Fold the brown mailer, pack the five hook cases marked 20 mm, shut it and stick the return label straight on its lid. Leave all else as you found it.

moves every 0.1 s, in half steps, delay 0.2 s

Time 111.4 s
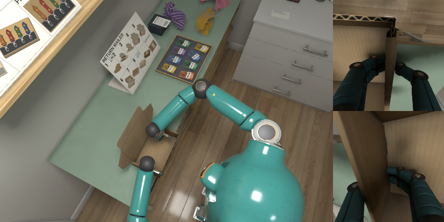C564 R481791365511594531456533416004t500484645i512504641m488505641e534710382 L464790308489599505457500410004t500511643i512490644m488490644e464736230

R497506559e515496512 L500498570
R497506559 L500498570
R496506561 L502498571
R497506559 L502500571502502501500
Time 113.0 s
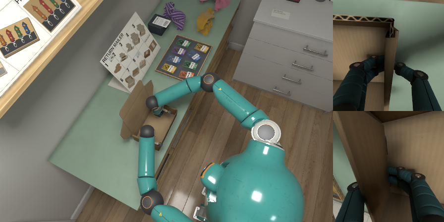C564 R480790397512594531455532417004t500484645i512504641m488505641e542710389 L462790341488599506456500410004t500511643i512490644m488490645e476731263

L504520507501502498500
L505520505
R497506495 L505518505t500484492i500508497m500511495
L505508505
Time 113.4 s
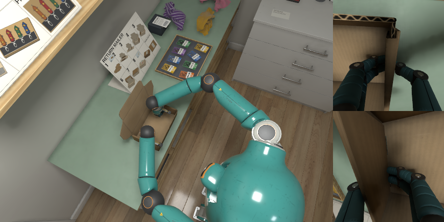C564 R480790397512594531455533417004t500484645i512504641m488505641e542710389 L462791341488599506456500410003t500511642i512490643m488490644e477731263

Rt500517493m500496499 L505498505t500488495i500506498m500508497
R497502495t500506498i500499500m500499500 L505496505t500495498i500502499m500503499
R501496496498498501500t500499500i500501500m500501500 L505490505t500501500i500499500m500499500
R518472494487496509500t500498500i500502501m500503501 L506454502t500501499i500498500m500498500
R536446495477496517500t500498499i500504500m500504500e577456547 L507418496t500502499i500497500m500496500e482458489
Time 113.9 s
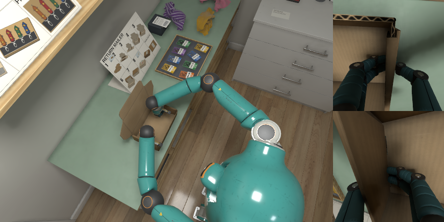C564 R480790397512594531455533417005t500482646i512504640m488505641e543710390 L463790341489599505456500410005t500512643i512490643m488490644e476731263

R540434496472496521500t500497499i500505500m500505500e591452549 L510414494509500496500t500502499i500496500m500496500e477460477
R536444495470496521500t500492500i500515503m500513503 L510434494517500492500t500502501i500497501
R522452495468496519500t500493500i500520505m500514504 L507454498524502486500t500501501i500499501
R509454496468498519500t500500501i500512505m500509504 L506468502529502485500t500502503i500498503m500500502
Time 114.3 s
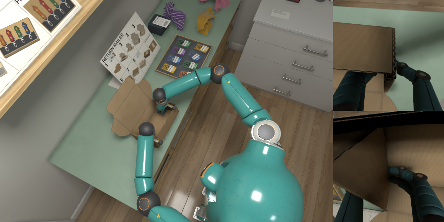C564 R487779396498599515455512412013t500479645i512509641m488509641e561702399 L464775340490599510456505411012t500515643i512486644m488486645e472724258

R505456495467500516500t500508499i500499502m500500502 L506484502531500483500t500500502i500500502
R503462495467500516500t500503500i500499501m500501502 L506496502533500484500t500500501i500499501m500499501
R502480494467500516500i500496500m500497501 L506502502533502484500t500491497i500506498m500506498
R502494492465500516500i500492501m500496501 L507504504533502484500t500486494i500509496m500509496
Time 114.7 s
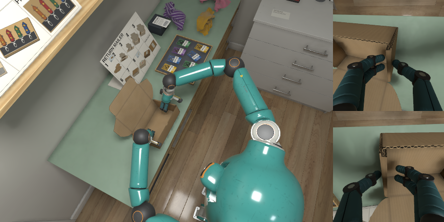C564 R489770394486599494456488411027t500477646i512523646m488520646e570700402 L466769341500596529457526414016t500517645i512484646m488485646e468728250

R501502490465500516500t500502499i500490500 L509508506533502484500t500480491i500513495m500513495
R499504487465500516500t500503499i500495500m500495500 L510508509531502485500t500480490i500512495m500512495
R498506485465500516500t500504499i500494500m500494500e517522505 L508506508519502491500t500481491m500508497
R496508482467500516500t500503499i500495500m500494500 L510502511509502496500m500504499
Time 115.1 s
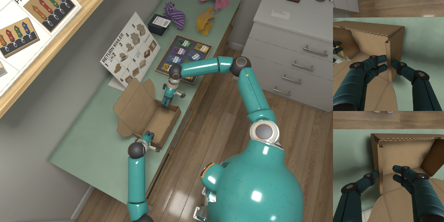C564 R490767393473591468459459418031t500467647i512514647m488516647e579704405 L467770341512584553461553425004t500513644i512490644m488494643e468741237

R496508484479498511500t500502499i500495500m500494500 L510500511t500485494i500507497m500500501
R493506486t500500499i500494500m500494500 Lt500489496i500503499m500497502
Rt500500499i500495500m500494500 Lt500494498i500499500m500495502
Rt500508499i500497498m500497498 Lt500498500i500497501m500492503
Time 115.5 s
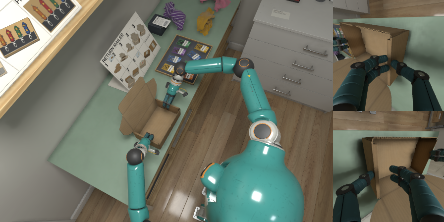C564 R490768392465582454463443427035t500457646i512509647m488509647e582707405 L467770341514580558462558428003t500513644i512491644m488495642e468742235

Ri500498498m500498498
R496506491 L506502508m500497501
R498510491 L505508505
R498516491 L505514505
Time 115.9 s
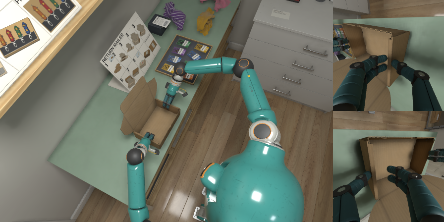C564 R490768392465581453464442427034t500454645i512504645m488505645e582707405 L467770341514580558463559428011t500516645i512489645m488488645e468742235

R498518493 L503518505t500494498
R497518495 L503518503
R499520496496500499500 L503518503
R500522494 L503516505
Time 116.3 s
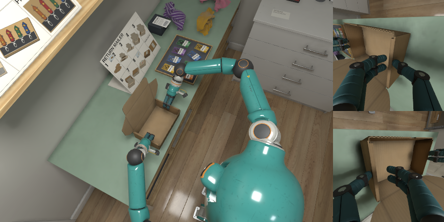C564 R490770392465581453464442427032t500456645i512504645m488505645e581708405 L467772341514580558463559428011t500517645i512488645m488488645e469743235

hold
Ri500501500m500501500 Lt500495499i500499501
R498504493t500506500i500508501m500508501 L507500506t500501500i500494501m500495501
Rt500507501i500519502m500519502 Lt500510501i500486502m500486502
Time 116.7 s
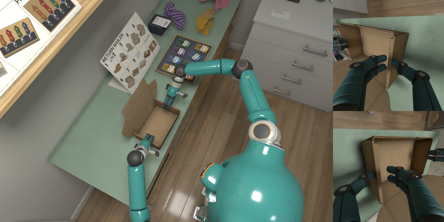C564 R490773392465581453464442427028t500459645i512504645m488505645e581710405 L467775341514580558463559428010t500516645i512488645m488488645e469745234

R498502493t500508500i500520501m500524501 L504500507t500515500i500483501m500482501
R498498493t500509500i500519500 L503496505t500514500i500486500
R498482493t500508500i500512500m500511500 L501480502t500510500i500492500m500492500
R499464496t500507500 L502464501t500506500
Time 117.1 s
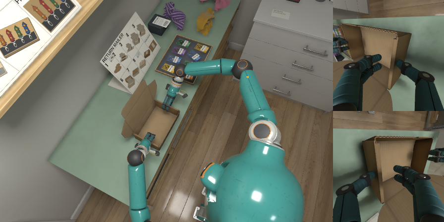C564 R490772392465581452464441428044t500464646i512524646m488526647e581710405 L467774341515580558463559429040t500530645i512472647m488472646e469745235

R501456498t500506500 L504456501
R500462500 L502460501
R500478500t500504499 L500476500t500498500
Rt500502499i500495500m500495500 Lt500501500i500505500m500505500
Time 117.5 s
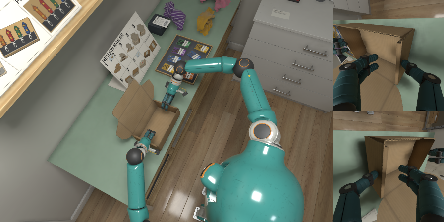C564 R490764391465581452464441428045t500469646i512530647m488531647e582706405 L468765341515580558462559428051t500537645i512469647m488469647e467740236

R499504498t500505499i500497500m500497500 L501506502t500501500
R499508498t500506499i500496499m500496499 L501508504t500500501i500509500m500509500
R499510498t500507499i500497499m500497499 L501510502t500499500i500505500m500505500
R497508495t500507499m500497499 L501508502t500499500i500509500m500509500
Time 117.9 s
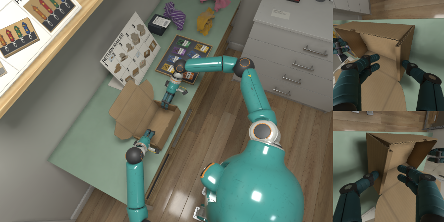C564 R490764391466581452464441428040t500471645i512527646m488527647e582706405 L468765341515580558462559428048t500540646i512474647m488475647e467740236

R497508495i500498500 L501508504t500497499i500501499m500501499
R497510495e501496498 L503510505t500493499i500502499m500502499
R497510495m500499500 L503510505
R498506493 L503508505
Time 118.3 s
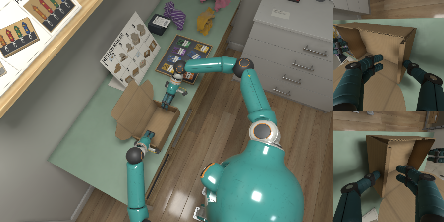C564 R490765391466581452464442428035t500473645i512525646m488525646e582707405 L468767341515580558462559428045t500542645i512480646m488480646e468741236

hold
R498504493
hold
hold
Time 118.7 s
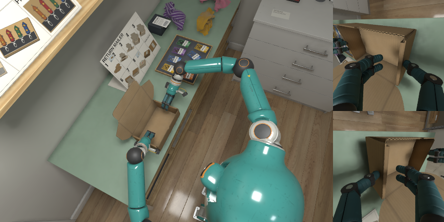C564 R490767391466581452463442427035t500472645i512524646m488524646e581706405 L468768341514580558462558428044t500541645i512480646m488480646e468741236

hold
R497508495 L503506505
R497516495 L503510505
R497522495 L503512505
R499520496 L503510505
R499520496 L503512503
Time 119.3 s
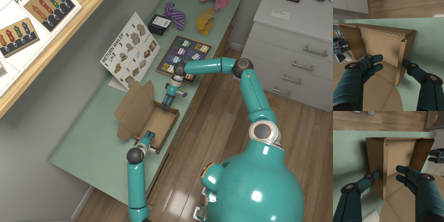C564 R490769391466581452463442427035t500472645i512524646m488524646e581707405 L468769342514580558462558428044t500541645i512480646m488480646e468742236

R499522496 L503512503
R497522495 L503512503
R497518497 L503510503
R499512498
